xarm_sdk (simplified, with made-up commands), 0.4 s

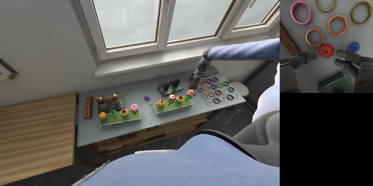R 682 -700 769, 1 0 -100, -86 50 0, 51, tips 0 -37 161, 15 36 162, -15 36 162. Base. Head -15 55. Camera 126 -28 1655, 55 -14 -82, -26 -97 0
arm.set_servo_cartesian([681.7, -699.7, 769.3, -179.7, 0.4, -120.2])
arm.set_gripper_position(283)
arm.move_thumb(0.0, -37.4, 161.0)
arm.move_index(15.2, 35.8, 162.5)
arm.move_middle(-15.2, 35.6, 162.4)
base.move(0.0, 0.0, 0.0)
head.move(-15.0, 55.0)

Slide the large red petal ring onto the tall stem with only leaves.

arm.set_servo_cartesian([678.5, -705.9, 749.8, -179.7, 0.4, -120.2])
arm.set_gripper_position(286)
arm.move_thumb(0.0, -37.8, 160.6)
arm.move_index(15.2, 36.0, 162.9)
arm.move_middle(-15.2, 35.7, 162.1)
head.move(-14.9, 54.9)
